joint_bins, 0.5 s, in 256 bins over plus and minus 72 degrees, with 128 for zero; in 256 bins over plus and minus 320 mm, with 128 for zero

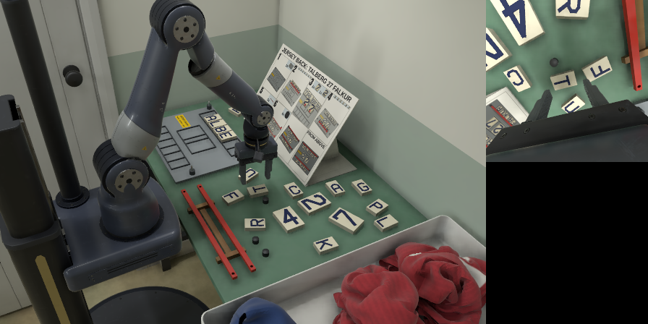R joints -1 33 107 1 41 98, 428 8 60, 0 1 -100, -99 14 0, 64. Torso joints 480. Base. Camera -82 -910 925, 36 70 -61, 89 -46 0

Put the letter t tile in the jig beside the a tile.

129 137 127 128 120 129 148 128 128 128 128
